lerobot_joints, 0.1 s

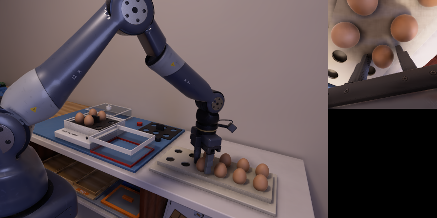R joints 37 52 74 0 54 3, 480 -315 46, 0 -1 -100, -64 -77 0, 56. Torso joints 547. Base. Camera -139 -481 426, 85 44 -29, 48 -88 6
{"j1.pos": 36.8, "j2.pos": 52.0, "j3.pos": 73.7, "j4.pos": -0.3, "j5.pos": 54.1, "j6.pos": 3.0, "grip.pos": 51, "t1.pos": 546.6, "forward.pos": 0.0, "left.pos": 0.0, "turn_left.pos": 0.0}

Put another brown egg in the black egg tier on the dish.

{"j1.pos": 36.8, "j2.pos": 52.0, "j3.pos": 73.7, "j4.pos": -0.3, "j5.pos": 54.2, "j6.pos": 3.0, "grip.pos": 33, "t1.pos": 546.6, "forward.pos": 0.0, "left.pos": 0.1, "turn_left.pos": 0.0}
